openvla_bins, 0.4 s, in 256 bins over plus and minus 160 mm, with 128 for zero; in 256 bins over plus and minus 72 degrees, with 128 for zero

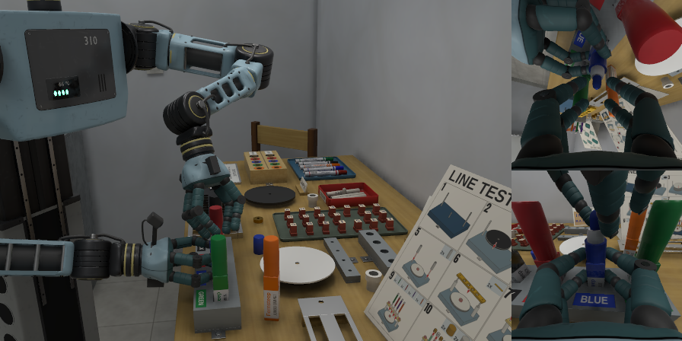R -76 168 854, 98 4 19, 17 28 -94, 19, tips 18 -18 131, 19 16 131, -19 16 130, -19 -18 130. L -65 103 822, 29 95 -13, 81 -17 56, 26, tips 18 21 132, 19 -21 131, -19 -20 131, -19 20 131. Base. Camera 487, -2 -96 -29

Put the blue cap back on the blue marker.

128 128 128 128 128 128 9 128 128 128 128 128 128 128 128 128 128 128 128 135 98 125 128 128 128 81 128 132 128 128 124 128 128 124 128 128 132 128 128 128 128
